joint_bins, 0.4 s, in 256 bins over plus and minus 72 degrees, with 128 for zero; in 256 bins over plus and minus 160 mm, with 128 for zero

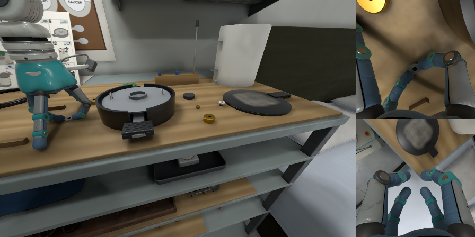R joints 137 77 -110 111 119 -79 122, 428 -268 283, 21 1 -98, 33 -94 6, 26, tips 0 -20 123, 20 0 124, 0 20 123, -20 0 123. L joints 97 64 -106 115 -86 61 -9, 414 250 9, 0 0 -100, 25 -97 0, 14, tips 0 14 111, 93 0 111, 0 -14 112, -97 0 108. Torso joints 411. Base. Head 0 32. Camera 167 0 165, 85 0 -52, 0 -100 0

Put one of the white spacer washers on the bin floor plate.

128 128 128 128 128 128 128 52 128 128 128 128 128 128 128 128 128 128 128 128 128 128 128 128 128 128 128 0 128 127 126 126 128 130 128 131 125 131 128 130 128 128 128 128 128 128
